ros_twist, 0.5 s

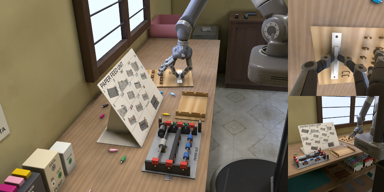R 537 -168 42, 9 2 -100, 96 26 9, 6, tips 0 -16 175, 30 115 165, 0 14 177, -30 116 164. Base. Camera 146 1275 686, 35 -81 -46, -93 -37 -6

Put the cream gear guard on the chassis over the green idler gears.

twist: {linear: {x: -0.002, y: 0.000, z: 0.047}, angular: {x: 0.00, y: 0.00, z: 0.00}}
gripper: {position: 0.000}
thumb: {thumb_x: 0.000, thumb_y: 0.000, thumb_z: 0.000}
index: {index_x: 0.000, index_y: -0.024, index_z: 0.015}
middle: {middle_x: 0.000, middle_y: 0.000, middle_z: 0.000}
ring: {ring_x: 0.000, ring_y: -0.023, ring_z: 0.014}
cmd_vel: {linear: {x: 0.000, y: 0.000}, angular: {z: 0.000}}
